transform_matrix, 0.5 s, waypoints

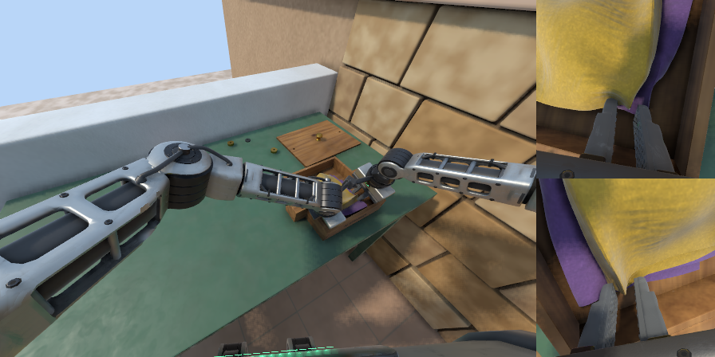R 476 -344 46, 27 -3 -96, 89 39 24, 18. L 412 -206 48, 36 -29 -89, -89 -39 -23, 18. Base. Head -4 48. Camera 119 -5 549, 67 -4 -74, -6 -100 0
right matrix: -0.370 0.888 0.272 0.476 0.919 0.392 -0.031 -0.344 -0.134 0.238 -0.962 0.046; gripper: 0.018
left matrix: 0.278 -0.891 0.358 0.412 -0.875 -0.389 -0.289 -0.206 0.397 -0.233 -0.888 0.048; gripper: 0.018
base: 0.000 0.000 0.000
head: -0.062 0.839

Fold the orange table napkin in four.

right matrix: -0.398 0.915 0.070 0.455 0.907 0.404 -0.121 -0.353 -0.139 0.015 -0.990 0.065
left matrix: 0.360 -0.916 0.175 0.391 -0.840 -0.400 -0.368 -0.216 0.407 -0.014 -0.913 0.068
head: -0.060 0.839
